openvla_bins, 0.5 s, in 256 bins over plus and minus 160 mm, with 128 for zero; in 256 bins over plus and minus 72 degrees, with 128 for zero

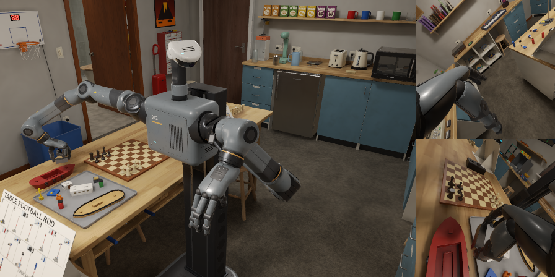R -770 105 1652, -1 90 43, 95 -12 28, 37, tips 17 8 124, 26 78 125, 6 45 63, -14 43 57. L 6 192 808, 0 91 42, 62 -33 72, 96, tips 17 13 122, 29 -106 123, 6 -107 125, -18 -107 121. Base. Camera 914, 0 -91 -42

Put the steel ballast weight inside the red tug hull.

116 128 129 128 180 152 58 128 128 128 128 128 128 128 128 128 128 128 128 128 128 128 128 128 128 255 128 128 128 128 128 128 128 128 128 128 128 128 128 128 128
